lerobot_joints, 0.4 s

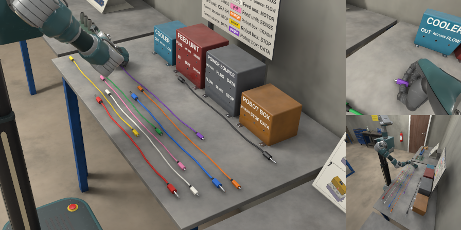R joints 40 -9 -86 61 3 -48 98, 467 306 -4, -3 42 -91, 100 6 -1, 1, tips 18 34 106, 18 57 108, 6 44 66, -9 40 59, -21 39 53. Torso joints 809. Base. Camera -210 -1430 989, 40 72 -57, 87 -49 0
{"j1.pos": 39.7, "j2.pos": -9.3, "j3.pos": -86.4, "j4.pos": 61.0, "j5.pos": 2.6, "j6.pos": -48.4, "j7.pos": 98.1, "grip.pos": 1, "thumb_x.pos": 17.7, "thumb_y.pos": 34.5, "thumb_z.pos": 106.0, "index_x.pos": 18.5, "index_y.pos": 57.2, "index_z.pos": 107.7, "middle_x.pos": 6.3, "middle_y.pos": 43.6, "middle_z.pos": 66.5, "ring_x.pos": -9.5, "ring_y.pos": 39.7, "ring_z.pos": 59.0, "little_x.pos": -21.0, "little_y.pos": 39.4, "little_z.pos": 53.3, "t1.pos": 809.2, "forward.pos": 0.0, "left.pos": 0.0, "turn_left.pos": 0.0}

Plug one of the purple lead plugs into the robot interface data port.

{"j1.pos": 40.1, "j2.pos": -8.7, "j3.pos": -86.1, "j4.pos": 62.9, "j5.pos": 3.1, "j6.pos": -49.7, "j7.pos": 97.7, "grip.pos": 0, "thumb_x.pos": 18.9, "thumb_y.pos": 44.1, "thumb_z.pos": 101.4, "index_x.pos": 20.6, "index_y.pos": 46.1, "index_z.pos": 102.0, "middle_x.pos": 6.3, "middle_y.pos": 44.6, "middle_z.pos": 63.6, "ring_x.pos": -9.5, "ring_y.pos": 40.8, "ring_z.pos": 56.8, "little_x.pos": -20.9, "little_y.pos": 40.4, "little_z.pos": 52.0, "t1.pos": 809.2, "forward.pos": 0.0, "left.pos": 0.0, "turn_left.pos": 0.0}
